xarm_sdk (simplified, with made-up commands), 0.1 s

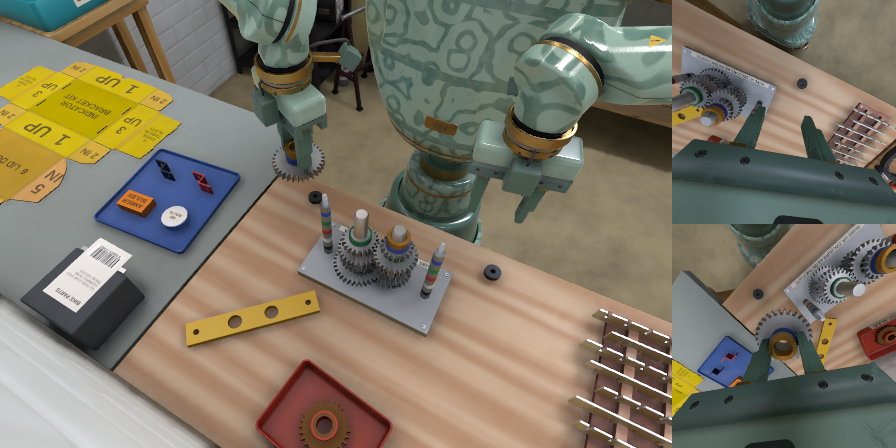R 383 -151 214, 0 0 -100, 45 89 0, 36. L 332 139 198, 0 0 -100, -19 98 0, 51. Base. Camera 726 120 625, -50 -30 -81, -49 87 -2
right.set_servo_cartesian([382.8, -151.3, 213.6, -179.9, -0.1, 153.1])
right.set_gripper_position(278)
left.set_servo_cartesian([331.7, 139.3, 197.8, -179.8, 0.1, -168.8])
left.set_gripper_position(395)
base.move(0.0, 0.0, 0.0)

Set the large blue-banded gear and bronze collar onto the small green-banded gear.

right.set_servo_cartesian([393.0, -98.0, 220.2, -179.8, -0.1, 155.1])
right.set_gripper_position(199)
left.set_servo_cartesian([310.6, 173.9, 180.4, -180.3, 0.0, -173.8])
base.move(-0.1, 0.0, 0.0)
